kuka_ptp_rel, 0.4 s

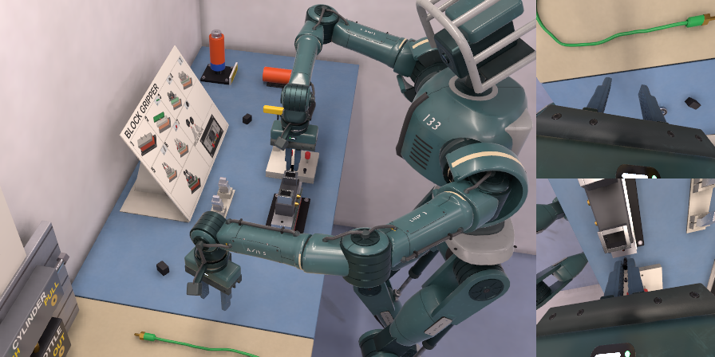R joints 99 31 -99 111 -84 83 1, 400 -84 133, 0 0 -100, 98 -21 0, 8. L joints 95 38 -106 64 99 -80 81, 581 300 90, -1 0 -100, 83 -56 -1, 46. Torso joints 408. Base. Camera 498 1096 1161, -2 -74 -67, -100 2 2

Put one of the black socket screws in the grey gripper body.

R: PTP_REL {A1 -1.03, A2 -1.74, A3 -0.48, A4 -0.76, A5 -1.03, A6 -0.81, A7 1.04}
R: GRIP(0.4)
L: PTP_REL {A1 -0.03, A2 0.00, A3 0.00, A4 -0.05, A5 0.01, A6 0.02, A7 -0.04}
